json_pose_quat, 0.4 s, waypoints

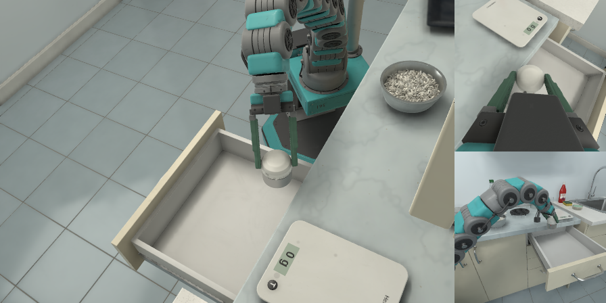R 674 -360 916, 66 -17 -73, -25 -97 0, 61. Camera 1162 -478 1602, -62 3 -78, 23 96 -14
{"arm": {"position": [0.674, -0.360, 0.916], "rotation": [0.046, 0.924, -0.115, 0.361], "gripper": 0.061}}

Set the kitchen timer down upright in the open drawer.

{"arm": {"position": [0.675, -0.465, 0.839], "rotation": [0.109, 0.888, -0.274, 0.352], "gripper": 0.051}}
